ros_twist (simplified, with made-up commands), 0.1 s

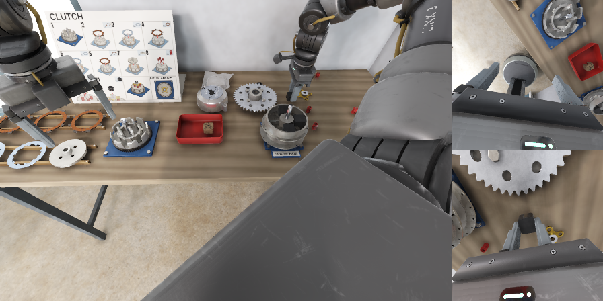R 413 -638 891, 0 0 -100, 78 -63 0, 29. L 509 -6 1076, 0 0 -100, 0 -100 0, 110. Base. Camera 107 -49 1369, 45 -39 -80, -65 -76 0

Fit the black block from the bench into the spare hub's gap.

right_twist: {linear: {x: 0.002, y: 0.003, z: 0.222}, angular: {x: 0.00, y: 0.00, z: 0.00}}
right_gripper: {position: 0.000}
left_twist: {linear: {x: 0.000, y: 0.000, z: 0.000}, angular: {x: 0.00, y: 0.00, z: 0.00}}
left_gripper: {position: 0.110}
cmd_vel: {linear: {x: 0.000, y: 0.000}, angular: {z: 0.00}}
